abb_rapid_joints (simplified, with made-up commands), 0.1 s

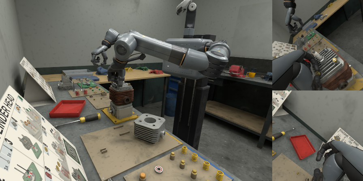R joints 58 109 -55 133 75 -57 58, 529 -327 236, 0 0 -100, 100 -10 0, 9, tips 17 28 107, 26 64 109, 6 43 74, -13 40 67. L joints 71 38 -51 86 102 -77 -42, 583 -19 177, 0 0 -100, 16 99 0, 0, tips 17 -37 108, 25 -61 110, 6 -44 75, -13 -40 66. Torso joints 671. Base. Camera 977 584 379, -62 -73 -29, -77 64 4
T_ROB_R: MoveAbsJ [58.3,108.6,-55.0,132.8,74.8,-57.4,58.0], v10, fine, tool0;
T_ROB_R: g_MoveTo 9.1;
T_ROB_R: Set_thumb [17.4,28.3,107.3];
T_ROB_R: Set_index [25.6,64.5,108.7];
T_ROB_R: Set_middle [5.6,43.3,74.4];
T_ROB_R: Set_ring [-13.1,40.2,66.6];
T_ROB_L: MoveAbsJ [70.8,37.7,-50.6,85.7,101.8,-77.0,-41.9], v10, fine, tool0;
T_ROB_L: g_MoveTo 0.0;
T_ROB_L: Set_thumb [16.8,-36.7,107.7];
T_ROB_L: Set_index [25.2,-61.3,109.5];
T_ROB_L: Set_middle [5.6,-43.8,74.8];
T_ROB_L: Set_ring [-13.1,-40.1,66.3];
Set_torso [670.8];
Set_base [0.0,0.0,0.0];

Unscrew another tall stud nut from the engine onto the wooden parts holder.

T_ROB_R: Set_thumb [17.5,27.4,107.3];
T_ROB_R: Set_index [25.7,64.4,108.8];
T_ROB_R: Set_middle [5.6,43.5,74.1];
T_ROB_R: Set_ring [-13.2,40.2,66.1];
T_ROB_L: MoveAbsJ [70.2,38.8,-50.8,87.9,100.4,-75.3,-38.3], v100, fine, tool0;
T_ROB_L: Set_thumb [17.8,-37.7,106.7];
T_ROB_L: Set_index [25.2,-57.3,107.5];
T_ROB_L: Set_middle [5.6,-44.1,74.2];
T_ROB_L: Set_ring [-13.3,-40.1,66.4];
Set_base [-0.1,0.0,0.0];
